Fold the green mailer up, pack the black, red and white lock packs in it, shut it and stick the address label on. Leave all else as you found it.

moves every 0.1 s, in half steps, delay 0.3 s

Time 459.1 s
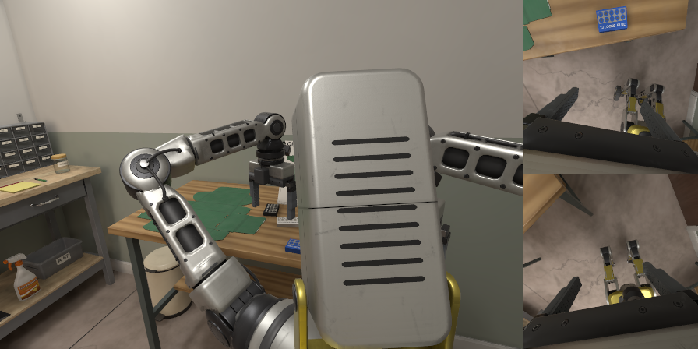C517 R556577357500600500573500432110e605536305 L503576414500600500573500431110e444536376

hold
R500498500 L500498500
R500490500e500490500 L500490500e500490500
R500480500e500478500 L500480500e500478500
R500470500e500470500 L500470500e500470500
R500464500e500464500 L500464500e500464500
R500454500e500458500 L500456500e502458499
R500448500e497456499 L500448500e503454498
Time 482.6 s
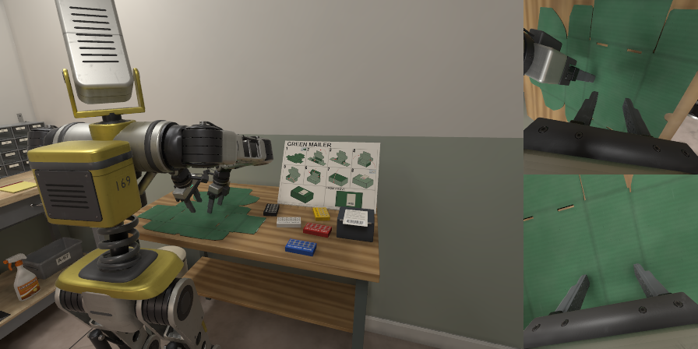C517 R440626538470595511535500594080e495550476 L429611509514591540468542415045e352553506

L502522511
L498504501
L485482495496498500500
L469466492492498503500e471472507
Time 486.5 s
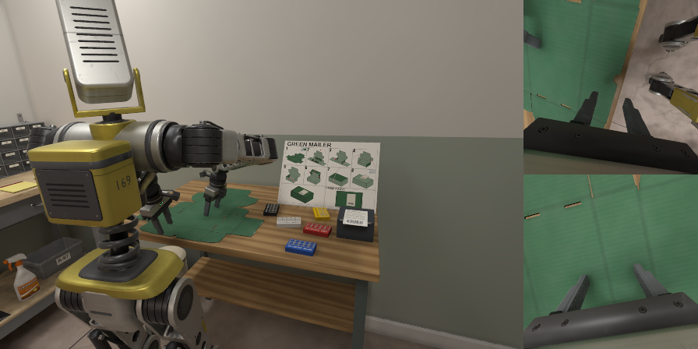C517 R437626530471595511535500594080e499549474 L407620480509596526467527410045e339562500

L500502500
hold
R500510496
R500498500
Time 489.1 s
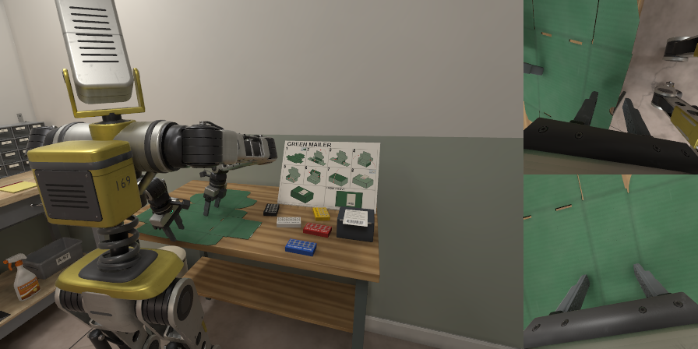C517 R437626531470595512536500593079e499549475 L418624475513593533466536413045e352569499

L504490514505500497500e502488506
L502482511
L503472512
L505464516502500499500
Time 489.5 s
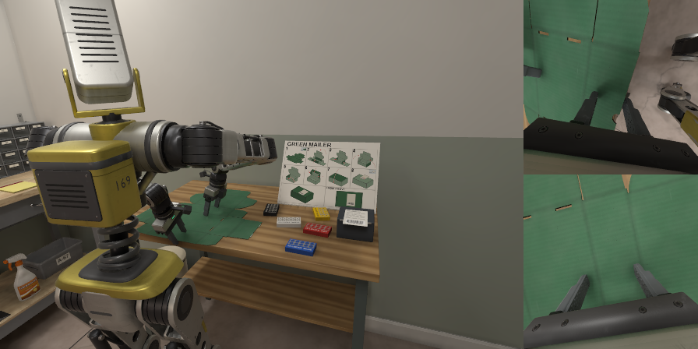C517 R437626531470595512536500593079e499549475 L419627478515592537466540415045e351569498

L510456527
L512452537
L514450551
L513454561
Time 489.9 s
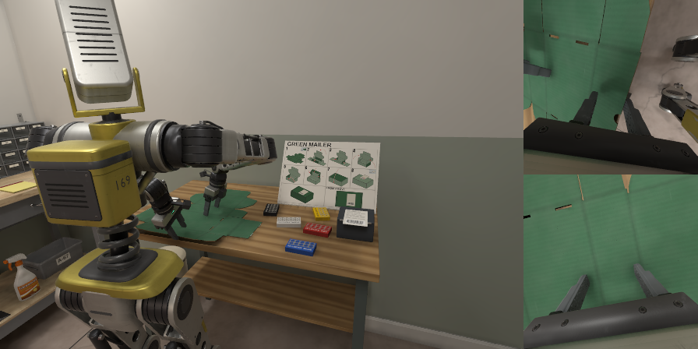C517 R437626531470595511536500593080e498549475 L419622479515591538466541415046e352566500

L517466567
L523480573
L520500575
L514522574
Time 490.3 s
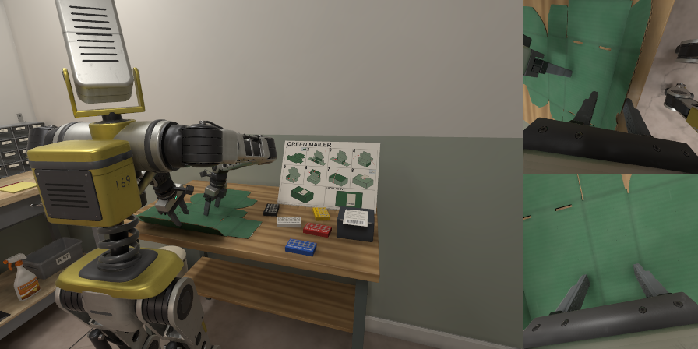C517 R438626532470595512536500593079e498549475 L421612487516591538466541415046e351560503

L502542565
L498544556
L497544540e493506497
L498540527
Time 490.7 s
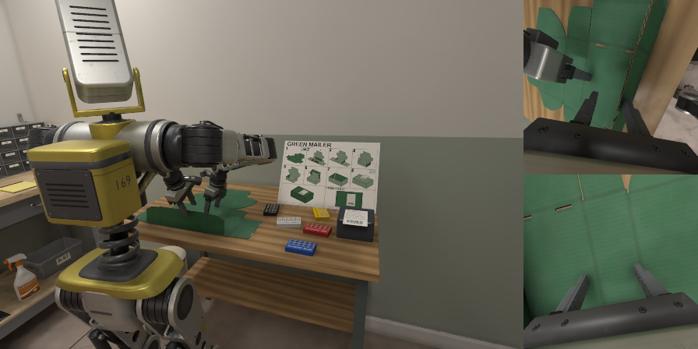C517 R438626532470595512536500593079e498549475 L425611501516591538466541415045e349556504

L497534521
L492528517
L479510509499498503500
L460490504496498505500
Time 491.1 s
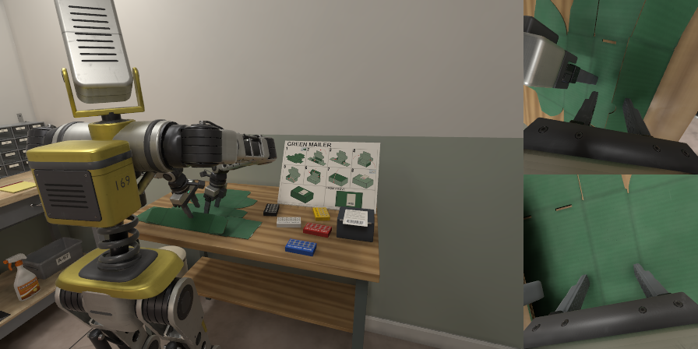C517 R437626532470595512536499593079e498549475 L426617508517591538466541415045e348557504

L431480504493500507500
L410478503490500506500
L397486502489500505500
L393494500487500506500
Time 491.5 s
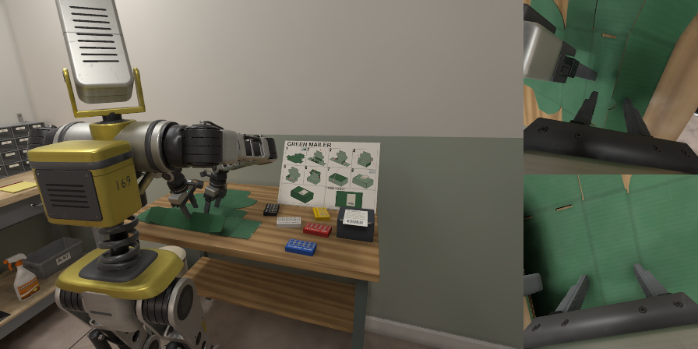C517 R437626532470595512536500593080e499549475 L423616508515592536466539414045e344556504

L392504498484500508500
L392514498479500509500e413470456
L393520500479500509500
L396522500481500507500
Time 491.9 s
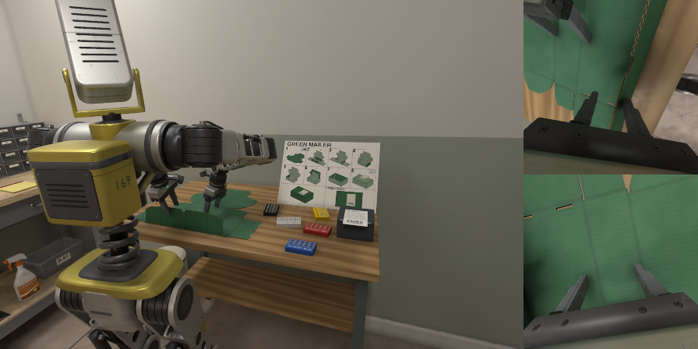C517 R437626532470595512536500593080e498549475 L401613508511595528465530411045e324550500

L401522490479500509500
L412520473478500510500
L447518446481500507500
L482514428487500506500
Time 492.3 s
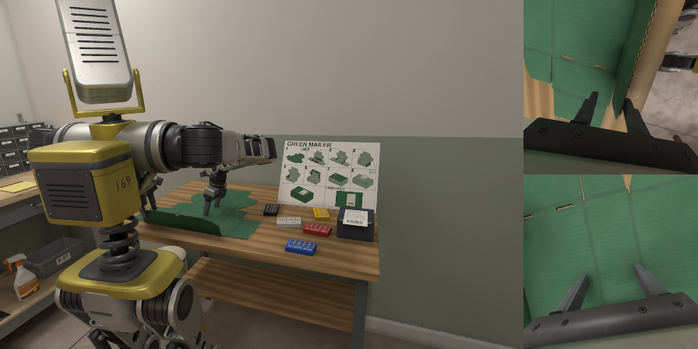C517 R437626532470595512536500593080e499549475 L378616508506599514463515408045e306544489

L498508449
L501502483
hold
hold
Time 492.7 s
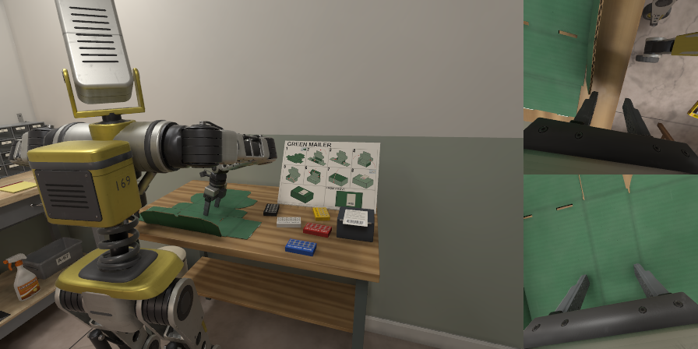C517 R437626532470595512536500593080e499549475 L366620499501600501463501407045e298543481

R500522493 L527508516502500499500
R501524494 L551514531506502498500
L553516549516502495500e538512537
L545512559522500490500
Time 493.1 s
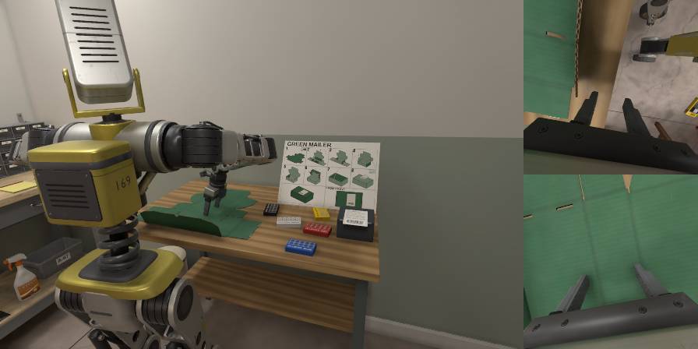C517 R437626532470595512536500593080e499549475 L366620495500600500463500407045e298544481

L544504550524500489500
L548500531522500490500
L550498508516500492500
L548498490508502495500
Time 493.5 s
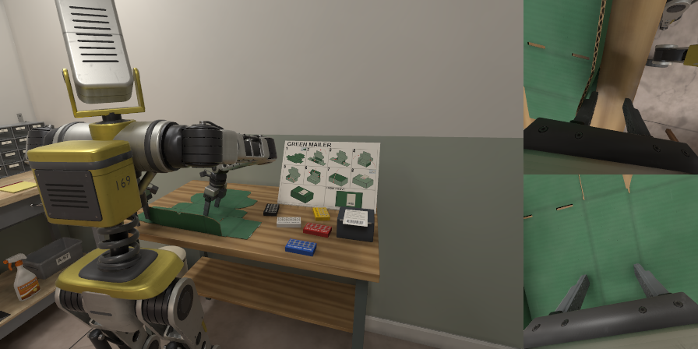C517 R437626532470595512536500593080e498549475 L376623504504599510462511408045e306547488

L548500490498502501500
L553500494487500506500
L553500487478500510500
L549502473472500511500
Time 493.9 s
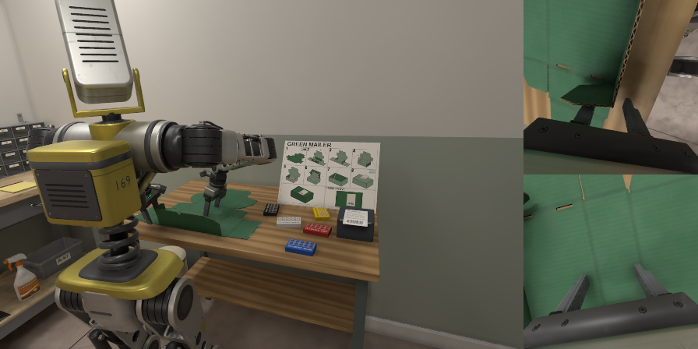C517 R437626532470595512536500593080e498549475 L386622507509597523463524410045e311550492

L538502464470500512500
L523502462472500511500
L510500475483502506500
L500502493
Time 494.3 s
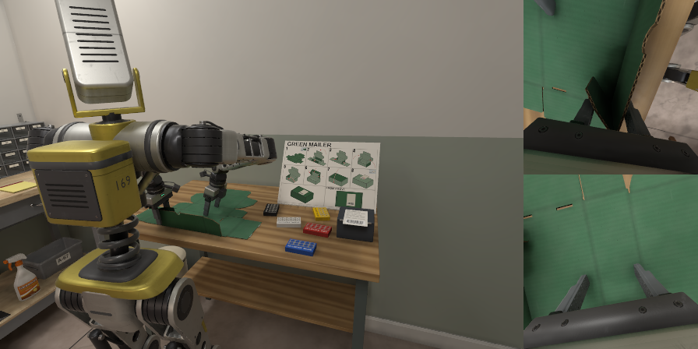C517 R437626532470595512536500593080e498549475 L397622503503600508462509408045e325553499

L489502524503500498500
L479504549509500496500
L462502553511500495500e459480488
L447502543509500496500
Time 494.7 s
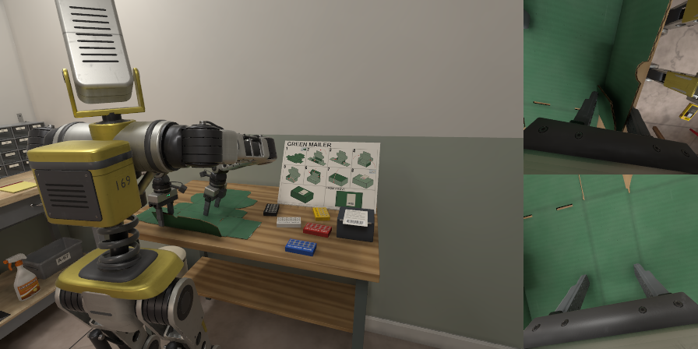C517 R437626532470595512536500593080e498549475 L400622497498600495462495408045e330554501

L445500528506500498500
L451502512503500498500
L468502506
L483502504
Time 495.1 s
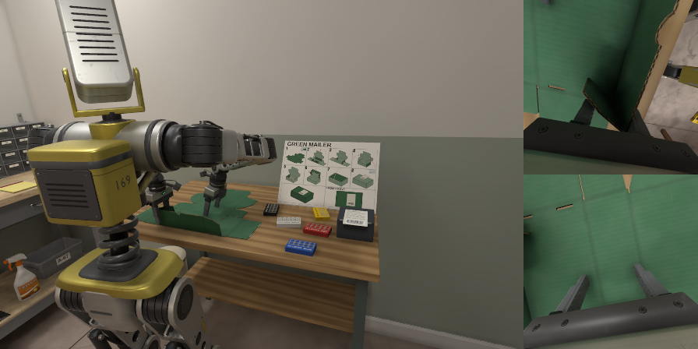C517 R437626532470595512537500593080e498549475 L392622507501600503462503408045e322551498

hold
L497502502
hold
hold
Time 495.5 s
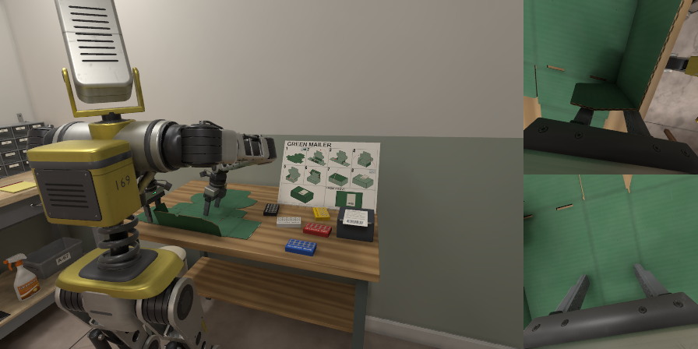C517 R437626532470595512537500593080e498549475 L385622509502600504462505408045e315549495

hold
L497496518500484500500
L493492538497468499500
L491492546496462498500
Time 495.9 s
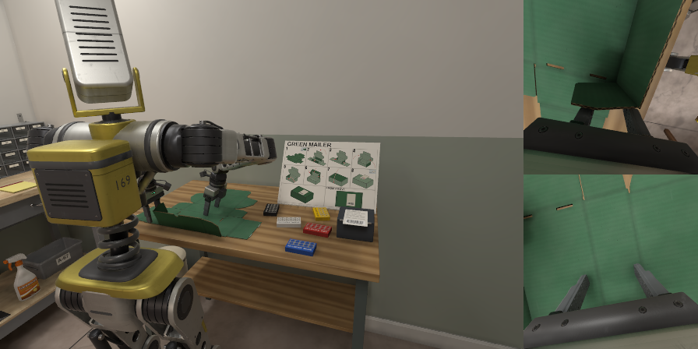C517 R437626532470595512537500593080e498549475 L384622509502600504462505408045e315549494

L492494543496462498500
L492492543497464499500
L492492543497464499500
L492492543496462498500
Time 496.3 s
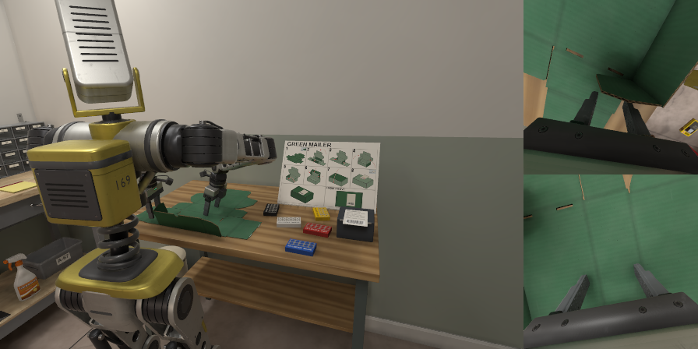C517 R437626532470595512537500593080e498549475 L383621516502600503484503401045e315549495

L489494543496462498500
L490494544497464499500
L490494544497464499500
L489494543497464499500e507492507
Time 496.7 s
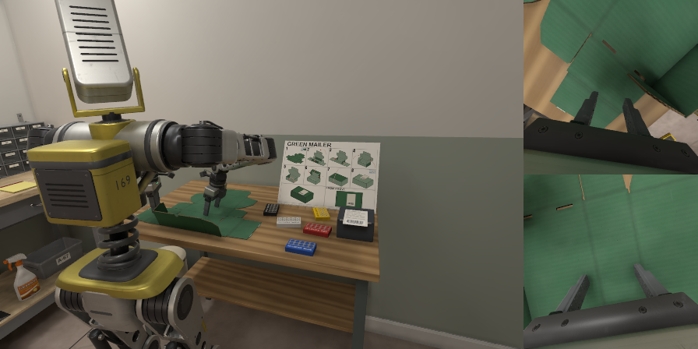C517 R437626532470595512537500593080e498549475 L381619525503600501512501401045e316548495

L487496539496464498500
L485498540496462498500
L481500541497462499500
L477502538497464499500
